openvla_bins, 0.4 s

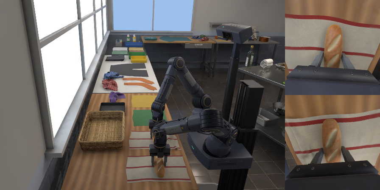R 95 281 1593, -2 92 39, -100 -2 -2, 58. L 93 391 1335, -2 92 39, 100 -1 6, 58. Base. Camera 905, 2 -92 -39

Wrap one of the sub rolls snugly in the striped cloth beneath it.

126 133 130 128 129 128 129 126 133 130 127 128 128 128 128 128 128
